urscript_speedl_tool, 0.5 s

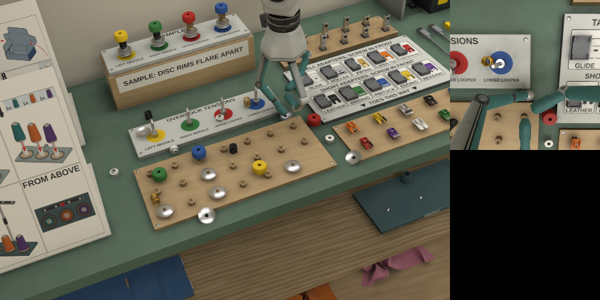R 58 721 838, 0 100 0, 99 0 -15, 8, tips 0 0 200, 13 8 146, -14 8 146. Base. Camera 732, -6 70 71, 100 9 0

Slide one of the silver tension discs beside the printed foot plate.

speedl(in_tool([0.028, 0.029, 0.005, 0.00, 0.00, 0.00]), a=5)
rq_move(242)
set_thumb([0.000, 0.000, 0.000])
set_index([0.000, 0.000, 0.000])
set_middle([0.000, 0.000, 0.000])
set_base([0.000, 0.000, 0.000])
